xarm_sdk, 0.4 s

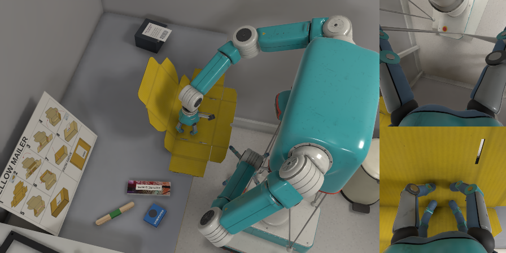R 464 20 816, 4 1 -100, 58 81 3, 40, tips 0 -27 123, 27 0 123, 0 27 123, -26 0 123. L 190 89 757, 6 -28 -96, -80 56 -21, 126, tips 0 105 99, 104 0 100, 0 -104 100, -104 0 100. Base. Camera 168 848 2283, 17 -49 -86, -93 -36 2
right.set_servo_cartesian([464.0, 20.1, 815.8, 178.6, 1.5, 144.2])
right.set_gripper_position(273)
right.move_thumb(0.0, -27.0, 123.2)
right.move_index(26.9, 0.0, 122.9)
right.move_middle(0.0, 26.9, 123.3)
right.move_ring(-26.3, 0.0, 123.0)
left.set_servo_cartesian([190.3, 89.1, 757.4, -167.7, -11.3, -127.1])
left.set_gripper_position(850)
left.move_thumb(0.0, 104.8, 99.1)
left.move_index(103.9, 0.0, 100.4)
left.move_middle(0.0, -104.0, 100.2)
left.move_ring(-104.0, 0.0, 100.3)
base.move(0.0, 0.0, 0.0)

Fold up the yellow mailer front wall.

right.set_servo_cartesian([463.4, 20.0, 803.5, 178.4, 1.6, 144.1])
right.set_gripper_position(270)
right.move_thumb(0.0, -26.7, 123.4)
right.move_index(27.4, 0.0, 123.7)
right.move_middle(0.0, 26.6, 123.4)
right.move_ring(-26.2, 0.0, 123.0)
left.set_servo_cartesian([212.8, 83.1, 747.9, -167.3, -11.7, -127.2])
left.move_thumb(0.0, 105.2, 99.3)
left.move_index(104.5, 0.0, 98.9)
left.move_middle(0.0, -105.7, 97.8)
left.move_ring(-104.9, 0.0, 98.8)
